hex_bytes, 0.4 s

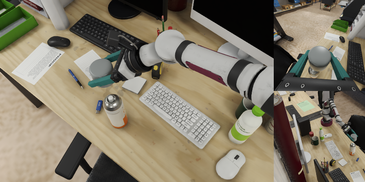R -151 485 367, -79 58 21, 27 0 96, 65. Camera 766, -7 85 53, 100 9 0

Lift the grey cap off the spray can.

8118077EC7F17FB80D413
